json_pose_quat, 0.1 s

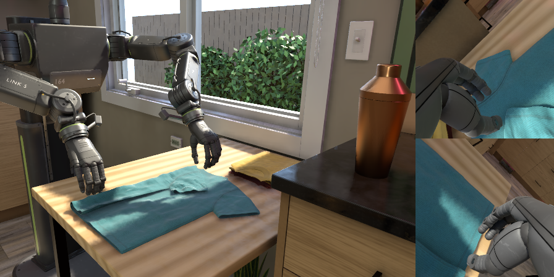R 537 -232 85, -3 1 -100, 99 -15 -3, 30, tips 12 18 104, 18 61 105, 3 60 105, -11 61 103, -23 63 91. L 648 44 92, -2 0 -100, -99 14 2, 30, tips 13 -18 104, 17 -61 105, 3 -61 105, -11 -61 102, -23 -63 91. Base. Camera 1187 -638 421, -58 76 -28, 79 61 2
{"right": {"position": [0.537, -0.232, 0.085], "rotation": [0.014, -0.758, -0.652, 0.008], "gripper": 0.030, "thumb": [0.012, 0.018, 0.104], "index": [0.018, 0.061, 0.105], "middle": [0.003, 0.060, 0.105], "ring": [-0.011, 0.061, 0.103], "little": [-0.023, 0.063, 0.091]}, "left": {"position": [0.648, 0.044, 0.092], "rotation": [0.006, 0.654, -0.757, -0.006], "gripper": 0.030, "thumb": [0.013, -0.018, 0.104], "index": [0.017, -0.061, 0.105], "middle": [0.003, -0.061, 0.105], "ring": [-0.011, -0.061, 0.102], "little": [-0.023, -0.063, 0.091]}, "base": [0.000, 0.000, 0.000]}

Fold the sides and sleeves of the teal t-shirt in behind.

{"right": {"position": [0.540, -0.231, 0.093], "rotation": [-0.001, -0.758, -0.652, -0.003], "thumb": [0.013, 0.017, 0.104], "index": [0.018, 0.062, 0.105], "ring": [-0.011, 0.061, 0.102]}, "left": {"position": [0.643, 0.045, 0.100], "rotation": [0.002, 0.654, -0.757, -0.002], "thumb": [0.012, -0.018, 0.105]}}
